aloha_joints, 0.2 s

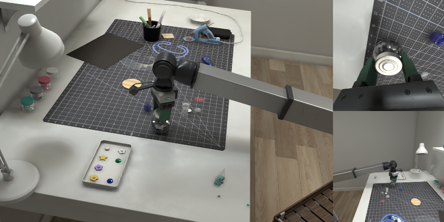R joints -46 101 257 276 0 -101 152, 666 765 79, 0 0 -100, 97 -26 0, 52. Camera -242 1447 896, 64 -50 -58, -57 -82 6
[-0.811, 1.761, 0.257, 0.276, 0.002, -1.761, 2.646, 0.55]

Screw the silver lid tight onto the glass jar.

[-0.811, 1.759, 0.257, 0.276, 0.001, -1.759, 2.648, 0.45]
